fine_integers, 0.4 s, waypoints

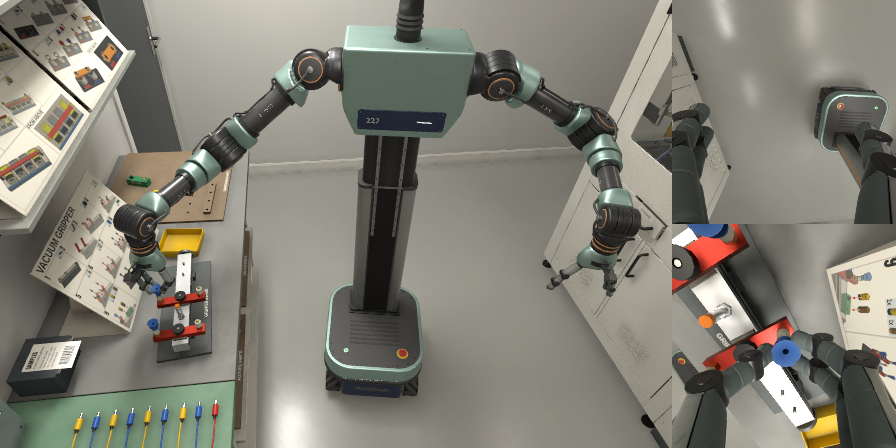R 461 -623 133, 0 -5 -100, -15 -99 5, 12, tips 0 -16 145, 12 14 147, -12 12 146. L 378 502 139, 0 0 -100, 0 -100 0, 126, tips 0 75 145, 12 -74 147, -12 -74 147. Base. Camera 1196 -104 1046, -75 -5 -66, -7 100 1
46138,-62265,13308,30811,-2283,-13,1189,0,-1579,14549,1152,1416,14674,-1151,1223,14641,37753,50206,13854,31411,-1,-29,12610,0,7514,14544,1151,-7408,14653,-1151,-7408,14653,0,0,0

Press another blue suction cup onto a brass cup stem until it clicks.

46138,-62265,12908,30665,-2243,-81,1,0,-670,14231,1151,562,14389,-1152,609,14431,37774,50208,13841,31410,-1,-17,12610,0,7514,14544,1151,-7408,14653,-1152,-7408,14653,4,2,-2
